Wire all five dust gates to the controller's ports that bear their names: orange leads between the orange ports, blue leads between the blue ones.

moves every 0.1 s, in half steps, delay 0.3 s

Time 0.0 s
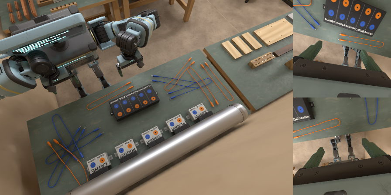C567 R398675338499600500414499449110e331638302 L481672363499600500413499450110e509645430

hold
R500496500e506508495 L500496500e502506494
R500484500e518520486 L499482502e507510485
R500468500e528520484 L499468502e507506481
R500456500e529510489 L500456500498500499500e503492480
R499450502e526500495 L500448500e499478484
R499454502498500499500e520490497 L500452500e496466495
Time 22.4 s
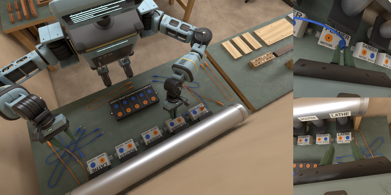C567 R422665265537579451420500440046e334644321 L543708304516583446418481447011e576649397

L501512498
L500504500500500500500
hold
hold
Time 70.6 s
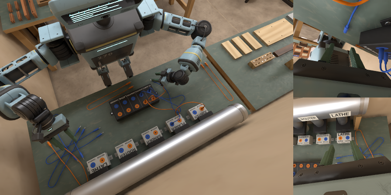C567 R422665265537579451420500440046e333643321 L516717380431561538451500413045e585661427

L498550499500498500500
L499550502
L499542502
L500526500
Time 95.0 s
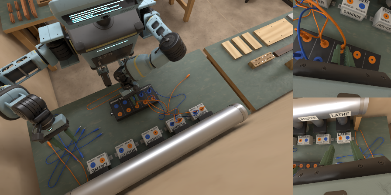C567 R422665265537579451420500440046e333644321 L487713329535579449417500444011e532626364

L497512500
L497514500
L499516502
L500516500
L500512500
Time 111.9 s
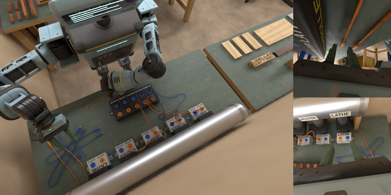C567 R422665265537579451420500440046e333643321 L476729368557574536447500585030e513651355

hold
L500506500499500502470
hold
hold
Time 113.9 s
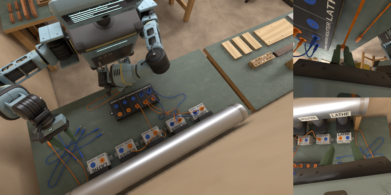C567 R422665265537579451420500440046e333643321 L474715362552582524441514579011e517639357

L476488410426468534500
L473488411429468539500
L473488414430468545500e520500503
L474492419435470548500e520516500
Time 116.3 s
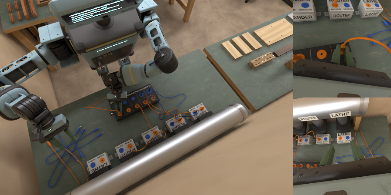C567 R422665265537579451420500440046e333644321 L461716315505567426400500493011e527643358

hold
L500508500
hold
hold
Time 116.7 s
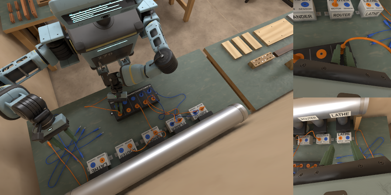C567 R422665265537579451420500440046e333644321 L461717315505566425400500493011e526644358

hold
L501508498503500500500
hold
L500512500
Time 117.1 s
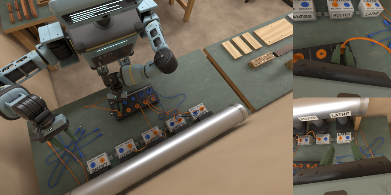C567 R422665265537579451420500440046e333644321 L461717315505566425400500493011e526645358

L500520500e494506498
L500526500e490510497
L500526500
L500526500
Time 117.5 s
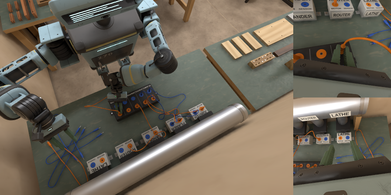C567 R422665265537579451420500440046e333644321 L461718315505566425400500493011e526645358

L500522500
L500514500
L500504500
L500498500
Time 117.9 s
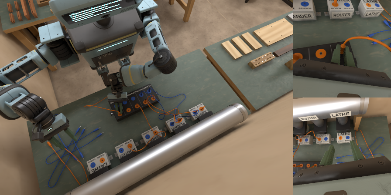C567 R422665265537579450420500440046e334644321 L461719315506564424400500493011e525645358

L499496502
hold
hold
hold
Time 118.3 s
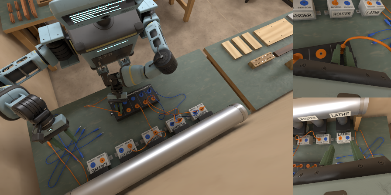C567 R422665265537579451420500440046e333644321 L461718315505567426400500493011e526645358

hold
hold
hold
hold
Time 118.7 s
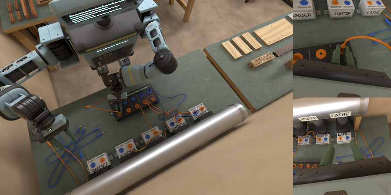C567 R422665265537579451420500440046e334644321 L461718315505567426400500493011e526645358

R501510506506504495500 L500498500500500500515
R501520511517512488500 L500500500500500500516
R504536518531522479500
R508548526546530470500
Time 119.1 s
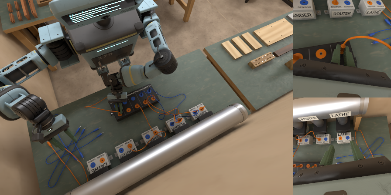C567 R422665265537579451420501441046e334644321 L461718315505567426400500493011e526645358

R508560532556536467500 L501496506
R507564536561540466500 L499486514
R508566539566542470500 L498468522e500476503
R508566539568542474500 L499452527e504462505
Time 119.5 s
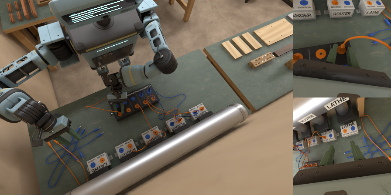C567 R423673270543583466413529461046e332646322 L461718315505567426400500493027e526645358

R506566538567542479500 L507434523e514454511
R505566539569540483500 L521426519500498500504e529450518
R503566538571540487500 L549434515e558450530
R505566536573540491500 L576450513502498501503e574458542
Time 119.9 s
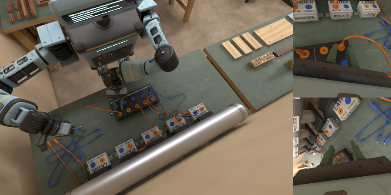C567 R425688278554584493417554511046e330650324 L460710320505567426400500493027e527640359

R505566536575538495500 L600470514504496501500e594472555
R503564532574534496500 L616484516506494502503e603478569
R501562528564528499500 L621490517506494502500e606484582
R499556524554522502500 L619490519504494501503e602492591
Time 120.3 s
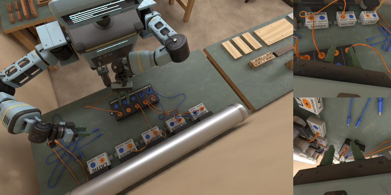C567 R425702286562576519433540562046e330654324 L473697323506568427400500492034e538629365

R501540516536514503500 L619490519504496501500e595492603
R501528508519508502500 L622490519504496501504e586492614
R500514503 L621490520504494501500e574498617
R499506502502500501500 L620492524504494501500e563508622
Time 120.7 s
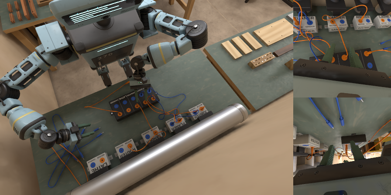C567 R425715292568563538448505585046e333659322 L499695327508570429401499487040e561626383

L618490528504494501500e552506626
L618490530504494501500e543526627
L617490532504494501500e536544627
L616488534503494500500e526552624
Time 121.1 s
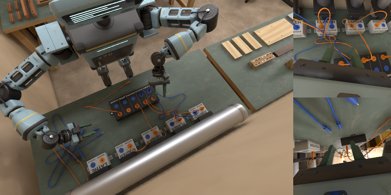C567 R425717293568562539450500586046e334660322 L526692332510572432401499484044e577626409

L617490535504494498500e513550611
L619492536506494499500e501540597
L617488535506494499500
L616490534504494501500
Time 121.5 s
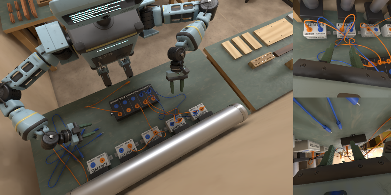C567 R425717293568562540449500586046e334660322 L551690339512574434402499480044e585634436

L617490535503494500500
L617490535504494498500
L608490533504494498500
L596492529503496500500
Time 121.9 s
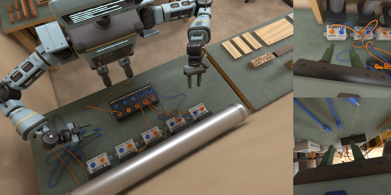C567 R425717293568562539449500586046e334660322 L577688347515577437403498476044e585642456

L571494522503498500500
L545496514503498500500
L521498506
hold
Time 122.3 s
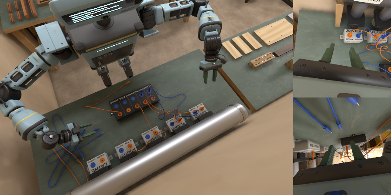C567 R425717293568562539449500586046e334660322 L599685354517578440404499472044e583647464

hold
hold
hold
R500512503500500500494
R500526503501498498484
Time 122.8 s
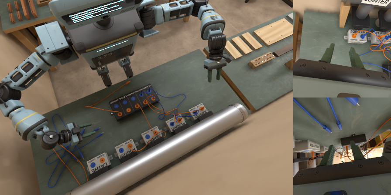C567 R425717293568562540449500586046e334660322 L603685355517578440404500472044e582647465

R502542504501496498500
R502554504500496500500e518514486
R500554503
R502542501500498500500
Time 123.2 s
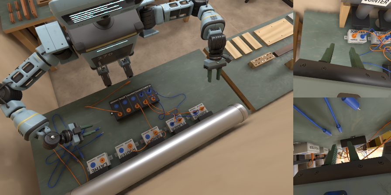C567 R425721293568561541448500586030e334661321 L603685355517578440404500472044e582647465

R500530500
R500516500500500500497
R500506500500502500497
hold
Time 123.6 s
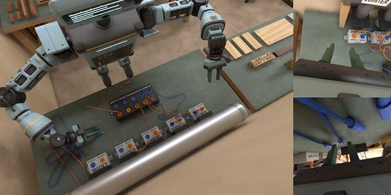C567 R426731294567561542447500585030e337664319 L603685355517578440404500472044e582647465

hold
R500500500500500500473
hold
hold
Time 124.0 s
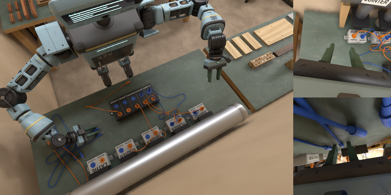C567 R426733294567561542447500585027e338665319 L603685355517578440404500472044e582647465

hold
hold
hold
R500490500
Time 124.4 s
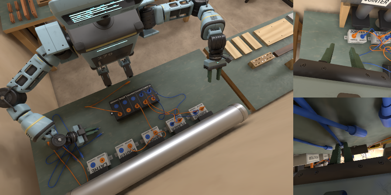C567 R426733294567561542447500585010e338665319 L603685355517578440404500472044e582647465

R500478500
R500458500499498502500
R503440502498498503500
R510428513490498507500
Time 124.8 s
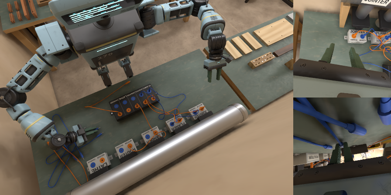C567 R426731294567561542447500585010e338665319 L603685355517578440404500472044e582647465

R522426524481498515500
R536428538469494527500
R548432549456492537500
R554436557446490547500e547454458
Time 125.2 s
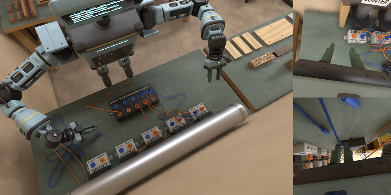C567 R427718295564566539446502584010e335660321 L603685355517578440404500472044e582647465

R556440558444488553500e584448434
R551446555447488552500e619440425
R546454551448488551500e646436428
R543466549452488549500e668430443
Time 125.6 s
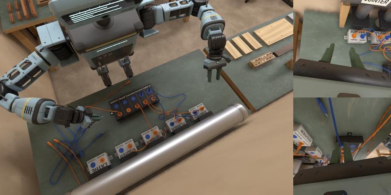C567 R437704307538591515438514577010e338652317 L603685355517578440404500472044e582647465

R541478549457490550500
R539486548461490551500
R541502549464490550500
R539518548466490547500e689474527
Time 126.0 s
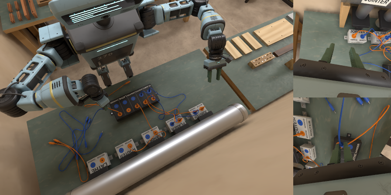C567 R446695318502598480425515564010e368638303 L603685355517578440404500472044e582647465

R531540539475492536500e650482538
R520556526486494522500e608484540
R509566512494498511500e567482531
R502564504e544488524
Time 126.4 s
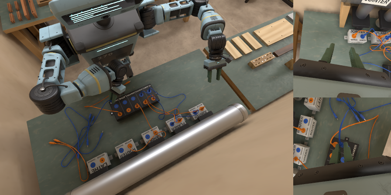C567 R454697327472584453417503556010e409629303 L603685355517579441404500472044e582647465

R500548500e523504510 L500502500
R502526501e510508503
R500514500
hold
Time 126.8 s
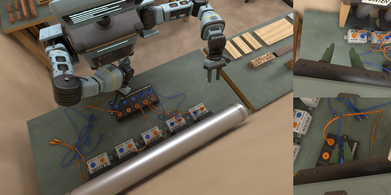C567 R456710329466579449416499555010e427626311 L603685355517579441404500472044e582647465

R500498500
hold
hold
hold
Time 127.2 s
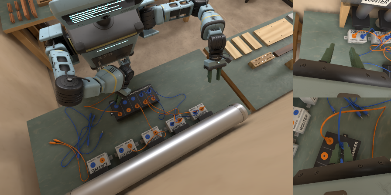C567 R456712329466579449416500555010e428627311 L603685355517578440404500472044e582647465

hold
R497506500
R494512501
R494516501498500499500
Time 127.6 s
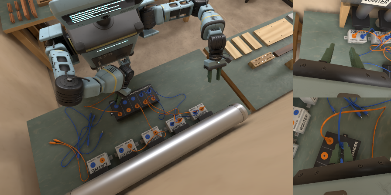C567 R456712329466579449416500555010e428627311 L603685355517578440404500472044e582647465

R496518499
R497518500
R500516500
R500512500
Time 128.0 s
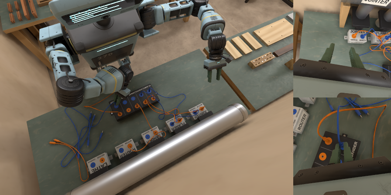C567 R455715329467579449416500555010e428629311 L603685355517578440404500472044e582647465

R502510501
R502508501
hold
hold
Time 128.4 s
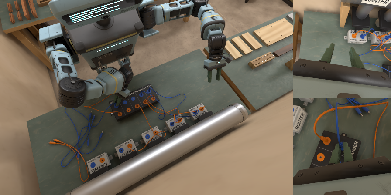C567 R455718329467579448416501555010e429631311 L603685355517578440404500472044e582647465

hold
R502512501
R502520501
R500526500
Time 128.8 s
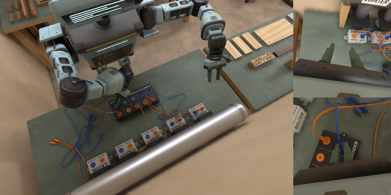C567 R455718329466578448416500555010e430631311 L603685355517578440404500472044e582647465

R500528500504500498500
hold
R500516500
R500504500
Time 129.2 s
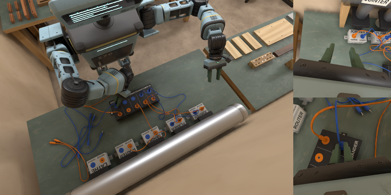C567 R455720329466578447416501555011e431633311 L603685356517578440404500472044e582647465

R500494500
R500492500
hold
hold
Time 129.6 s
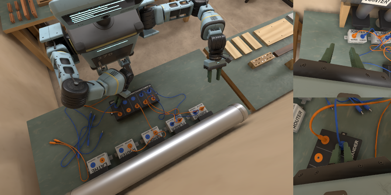C567 R455721329466579448416500555010e430633311 L603685355517579440404500472044e582647465

hold
hold
hold
hold
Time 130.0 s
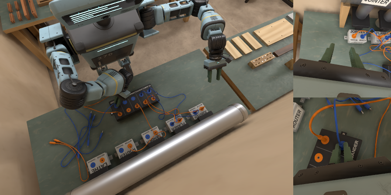C567 R455721329467580450416500555010e429633310 L603685355517578440404500472044e582647465

hold
hold
hold
R500502500
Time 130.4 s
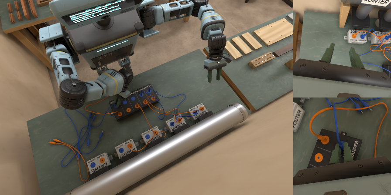C567 R455721329467580450416500555010e429633310 L603685355517578440404500472044e582647465

R500512500
R500516500
R500518500
R500508500
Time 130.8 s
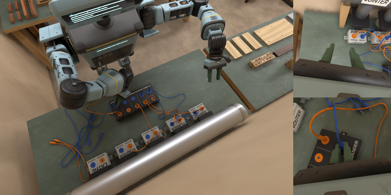C567 R455721329466579448417500555010e430633310 L603685356517578440404500472044e582647465

R500498500
hold
R500496500
hold
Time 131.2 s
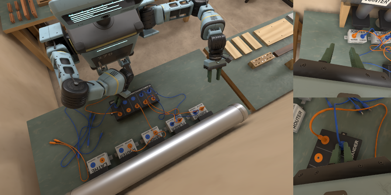C567 R455721329466579448417500555010e430634311 L603685355517579440404500472044e582647465

hold
R500498500499500502516
R500500500
R500502503500500500500
R500500503
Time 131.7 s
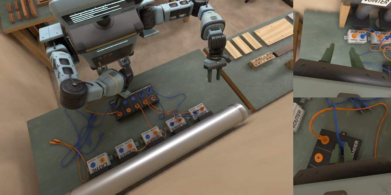C567 R455721329467580449416500555010e429633310 L603685355517578440404500472044e582647465

R504492505
R505482509
R511462516
R511442519500500500503
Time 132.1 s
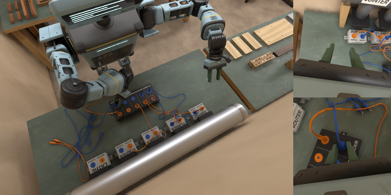C567 R455721329466579449417500555026e430633310 L603685355517578440404500472044e582647465

R505426506507498498500e472444504
R494422488516498495507e431438487
R479438461531496489500e382456470
R467462442545492484507e342486459
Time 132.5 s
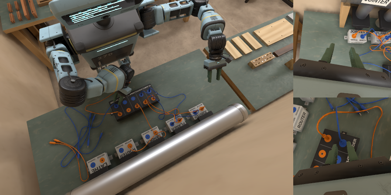C567 R457712332467579449416500555030e430629312 L603685355517578440404500472044e582647465

R458486427556490480500e320504467
R457498419564488476500e316532479
R458506414568486471500e332570489
R454520412569486470500
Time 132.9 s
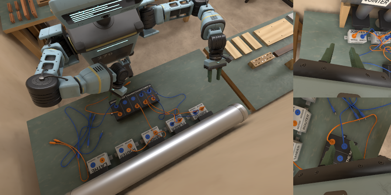C567 R453700325474591467414495551043e406620306 L603685355517578440404500472044e582647465

R452536412567486469500
R456548416560486468503
R460556424554488469500
R466558433546490473500
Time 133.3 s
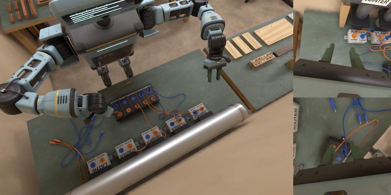C567 R444701307495599515409489539043e371632303 L603685355517578440404500472044e582647465

R471554442536494477500
R482542461522496484500
R490526480512496491500
R498510493
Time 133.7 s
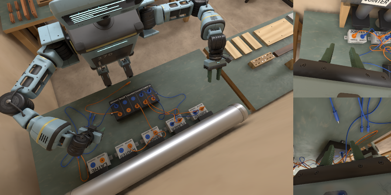C567 R436712291513583555404496529046e366649302 L603685355517578440404500472044e582647465

R501502498500500500500
hold
hold
R500512500500500500494
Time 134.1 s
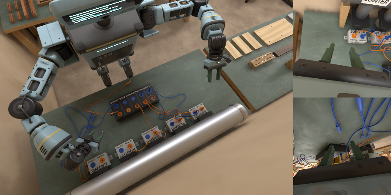C567 R433718285518574564403500526046e370656301 L603685355517578440404500472044e582647465

R498526499500500500484
R498544499502498501500
R500554497e522520497
R501554498
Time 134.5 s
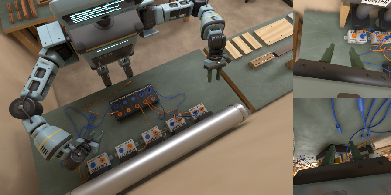C567 R433720285518575564404500526034e370656301 L603685355517578440404500472044e582647465

R501542498
R500530500
R500516500500500500497
hold
